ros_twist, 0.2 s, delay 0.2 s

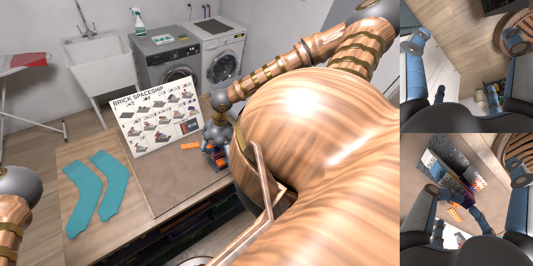R 360 -504 969, 0 0 -100, 35 94 0, 24, tips 0 -21 163, 116 0 177, 0 23 164, -116 0 177. L 554 475 1067, 0 0 -100, 0 -100 0, 195, tips 0 110 179, 110 0 179, 0 -110 179, -110 0 179. Base. Head -50 48. Camera 86 -63 1664, 43 -50 -75, -76 -65 0

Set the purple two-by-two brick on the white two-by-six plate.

right_twist: {linear: {x: 0.002, y: -0.002, z: -0.023}, angular: {x: 0.00, y: 0.00, z: 0.00}}
right_gripper: {position: 0.010}
right_thumb: {thumb_x: 0.000, thumb_y: 0.000, thumb_z: 0.000}
right_index: {index_x: 0.000, index_y: 0.000, index_z: 0.000}
right_middle: {middle_x: 0.000, middle_y: 0.000, middle_z: 0.000}
right_ring: {ring_x: 0.000, ring_y: 0.000, ring_z: 0.000}
left_twist: {linear: {x: 0.000, y: 0.002, z: 0.000}, angular: {x: 0.00, y: 0.00, z: 0.00}}
left_gripper: {position: 0.195}
left_thumb: {thumb_x: 0.000, thumb_y: 0.000, thumb_z: 0.000}
left_index: {index_x: 0.000, index_y: 0.000, index_z: 0.000}
left_middle: {middle_x: 0.000, middle_y: 0.000, middle_z: 0.000}
left_ring: {ring_x: 0.000, ring_y: 0.000, ring_z: 0.000}
cmd_vel: {linear: {x: 0.000, y: 0.000}, angular: {z: 0.00}}
head: {pan: 0.00, tilt: 0.00}
